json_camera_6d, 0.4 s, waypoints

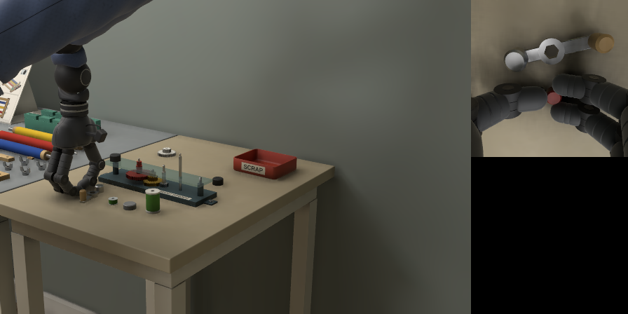R -357 77 1464, -3 96 28, -55 22 -80, 3, tips 0 -14 159, 15 12 160, -15 12 160. Base. Camera 506, 2 -96 -29
{"arm": {"position": [-0.357, 0.077, 1.464], "rotation": [0.834, 0.178, -0.523, -0.552, 0.222, -0.804], "gripper": 0.003, "thumb": [0.000, -0.014, 0.159], "index": [0.015, 0.012, 0.160], "middle": [-0.015, 0.012, 0.160]}, "base": [0.000, 0.000, 0.000]}

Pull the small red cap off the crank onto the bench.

{"arm": {"position": [-0.357, 0.077, 1.465], "rotation": [0.833, 0.178, -0.524, -0.553, 0.222, -0.803], "gripper": 0.004, "thumb": [0.000, -0.015, 0.158], "index": [0.015, 0.014, 0.159], "middle": [-0.015, 0.013, 0.159]}, "base": [0.000, 0.000, 0.000]}
